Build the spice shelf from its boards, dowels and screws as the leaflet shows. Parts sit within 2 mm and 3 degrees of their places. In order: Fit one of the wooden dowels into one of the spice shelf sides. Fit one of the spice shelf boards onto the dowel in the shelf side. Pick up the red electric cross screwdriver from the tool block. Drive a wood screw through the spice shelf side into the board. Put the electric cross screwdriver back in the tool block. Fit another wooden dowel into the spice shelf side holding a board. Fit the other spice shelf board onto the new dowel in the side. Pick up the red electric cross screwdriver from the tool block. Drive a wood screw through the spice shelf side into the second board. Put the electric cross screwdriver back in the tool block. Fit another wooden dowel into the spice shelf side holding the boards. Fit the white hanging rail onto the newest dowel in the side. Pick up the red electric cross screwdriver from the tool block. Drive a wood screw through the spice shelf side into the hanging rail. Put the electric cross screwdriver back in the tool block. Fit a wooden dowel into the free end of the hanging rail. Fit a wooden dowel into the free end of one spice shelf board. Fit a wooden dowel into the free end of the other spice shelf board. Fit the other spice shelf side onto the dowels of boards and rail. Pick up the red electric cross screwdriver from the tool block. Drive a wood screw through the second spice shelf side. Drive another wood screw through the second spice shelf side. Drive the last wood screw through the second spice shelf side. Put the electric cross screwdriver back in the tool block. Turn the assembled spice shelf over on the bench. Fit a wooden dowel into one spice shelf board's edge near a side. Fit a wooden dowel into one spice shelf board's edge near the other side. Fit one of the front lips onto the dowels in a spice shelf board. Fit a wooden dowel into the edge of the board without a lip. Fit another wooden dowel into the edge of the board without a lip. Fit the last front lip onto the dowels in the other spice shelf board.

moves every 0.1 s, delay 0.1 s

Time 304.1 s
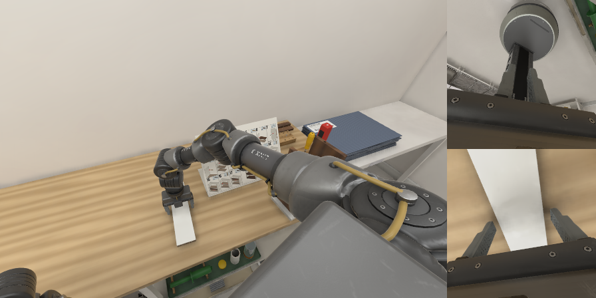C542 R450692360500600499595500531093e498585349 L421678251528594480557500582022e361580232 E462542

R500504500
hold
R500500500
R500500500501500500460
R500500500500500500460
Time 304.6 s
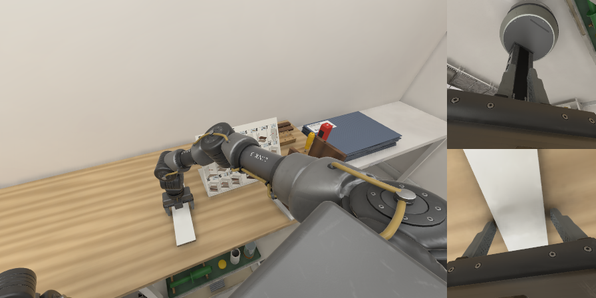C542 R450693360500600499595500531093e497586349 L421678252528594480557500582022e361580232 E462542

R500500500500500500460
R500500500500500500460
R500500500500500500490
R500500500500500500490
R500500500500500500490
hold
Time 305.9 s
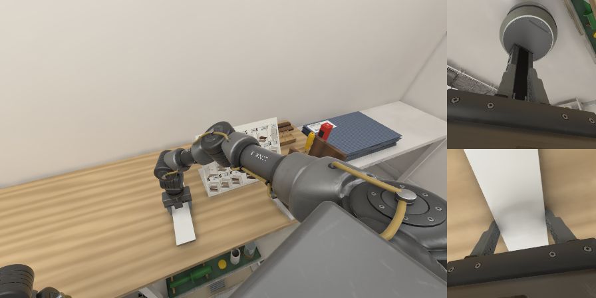C542 R450692360500600500595500531075e498586349 L421673253527595482559499581022e361578233 E462542

R508473490 L499450514505508504500
R516473481 L498446516505509504500e501453514
R525477468 L498446516505509504500
R532480459 L498448516505509504500
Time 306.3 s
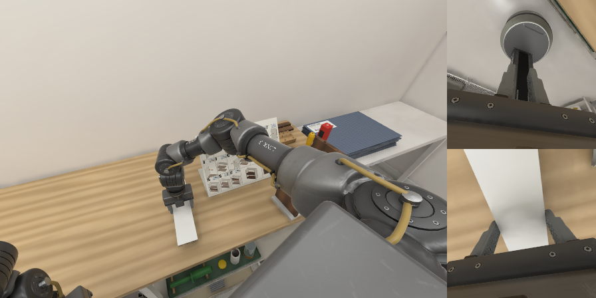C542 R454682355500600500595500531075e504579355 L420653259520597486568497574022e360563237 E462542

R536483455e525491513 L498447516505509504500
R535484456 L498446517505509504500
R534485457 L498447518505509504500
R533485457 L498449518504509505500e512452504
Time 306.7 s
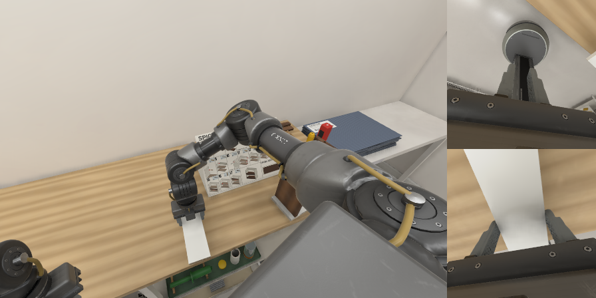C542 R468675337499600500595501531075e514575360 L419631266513599492577496564022e362544240 E462542

R533485457 L498448519504509505500e519441502
R533485459 L498447521504509505500e520441498
R526488468 L498449521504509505500e519451496
R516493479 L498454518503508504500e517463496
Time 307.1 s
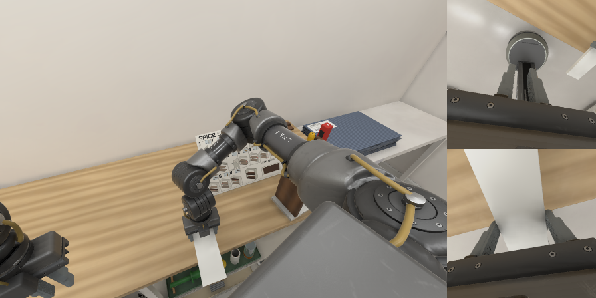C542 R482668320499600500595501531075e518574362 L417608275504600497585498552022e370517240 E462542

R507497490 L497465515502506503500e514472496
R502499496 L497476511502504502500e512477496
L498488506501503501500
hold
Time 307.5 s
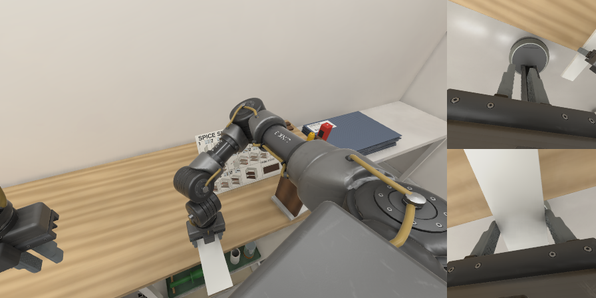C542 R484668317500600500595500531075e517574362 L417597280500600500588500547022e375509238 E462542

hold
hold
L500500500 B500500499
B500500496
B500500491
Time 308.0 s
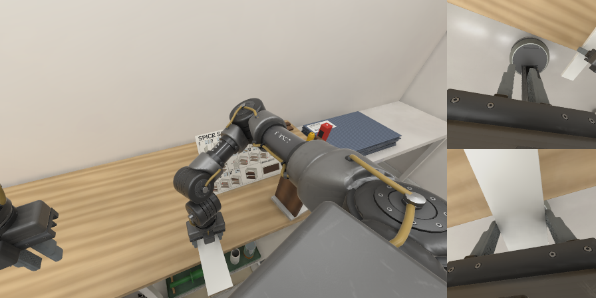C542 R484668317500600500595500531075e517574362 L417597280500600500589500546022e375508238 E462542

B500500485
B500500480
B500500476
B500500471
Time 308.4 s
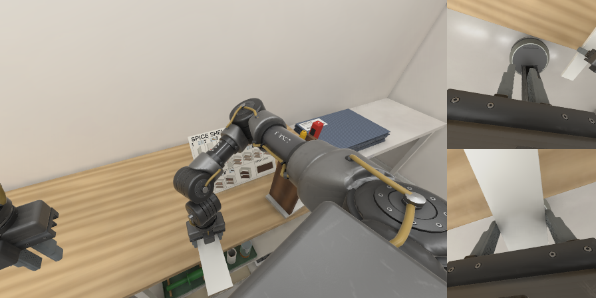C542 R484668317500600500595500531075e517574362 L417597280500600500589500546022e375508238 E462542

B500500467
L501500500 B500500463
R501499500 B500500458
B500500454
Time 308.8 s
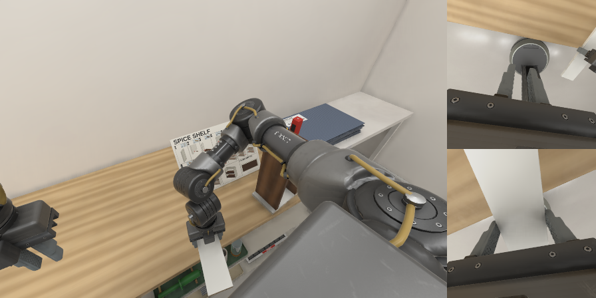C542 R484668317500600500595500531075e515574362 L417597280500600500589500546022e375508236 E462542

B500500450
B500500446
B500500442
L500499500 B500500438
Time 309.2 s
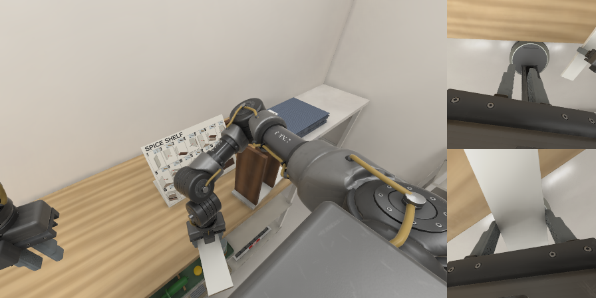C542 R484668317500600500595500531075e518574362 L417597280500600500589500546022e375508238 E462542

B500500435
B500500432
R501500500 L501500500 B500500428
B500500426
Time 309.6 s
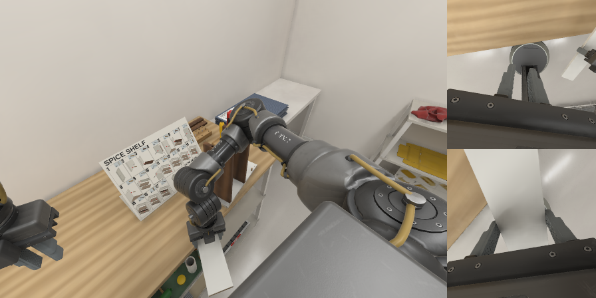C542 R484668317500600500595500531075e514574362 L417597280500600500589500546022e375508235 E462542

B500500425
B501500423
B501500419
B500500417
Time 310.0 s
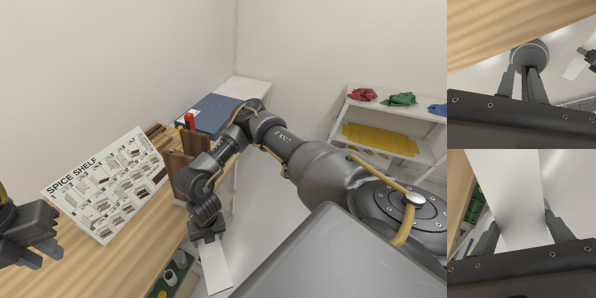C542 R484668317500600500595500531075e513575362 L417597280500600500589500546022e375508235 E462542

B500500416
B500500416
B500500415
B500500414
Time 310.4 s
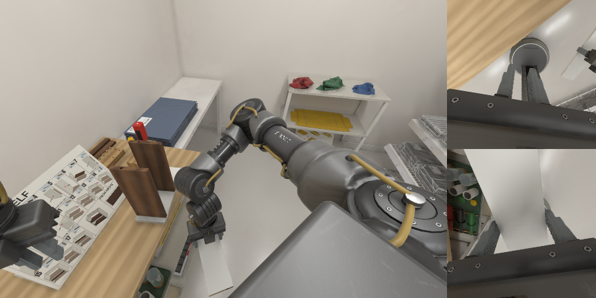C542 R484668317500600500595500531075e518575361 L417597280500600500589500546022e375508238 E462542

B500500413
B500500412
B500500413
B500500414
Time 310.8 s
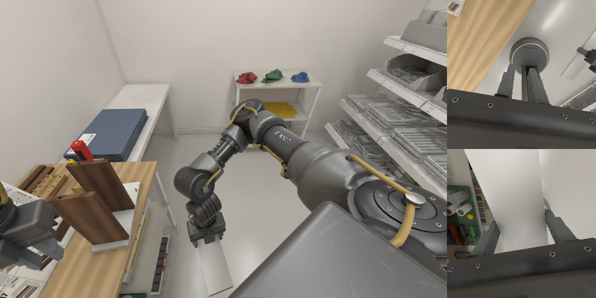C542 R484668317500600500595500531075e518575362 L417597280500600500589500546022e376508238 E462542

B500500414
B500500415
B500500417
B500500419
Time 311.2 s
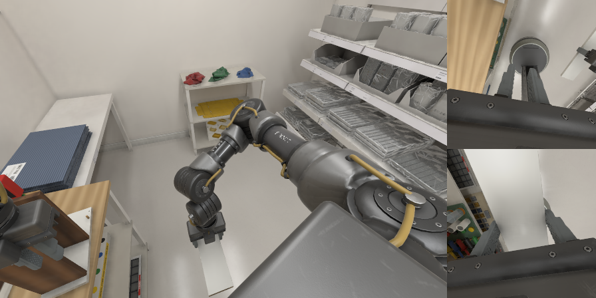C542 R484668317500600500595500531075e518575361 L417597280500600500589500546022e375508238 E462542

B500500420
B500500422
B500500424
B500500426
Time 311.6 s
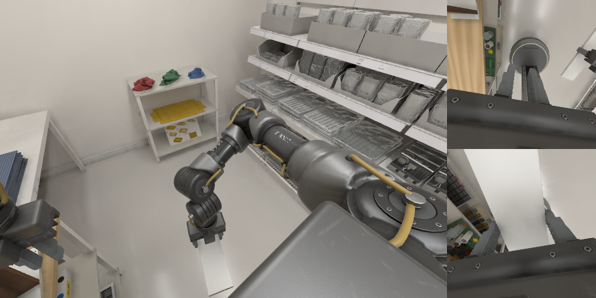C542 R484668317500600500595500531075e513575362 L417597280500600500589500546022e375508235 E462542

B500500429
B500500434
B500500436
B500500440
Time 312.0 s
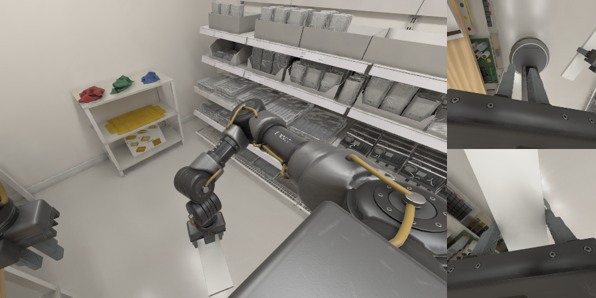C542 R484668317500600500595500531075e514575362 L417597280500600500589500546022e375508235 E462542

B500500443
B500500447
B500500451
B500500454
